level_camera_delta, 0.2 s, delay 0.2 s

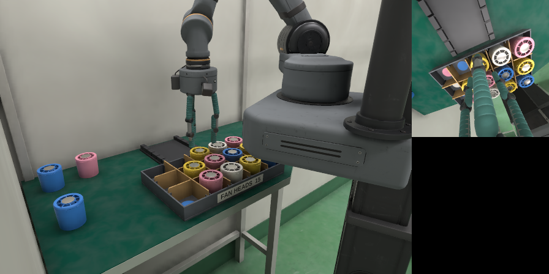R -22 288 736, 0 100 1, 53 -1 85, 64. Base. Camera 389, 0 36 93, 100 1 0

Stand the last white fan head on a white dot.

R545481549500501500509
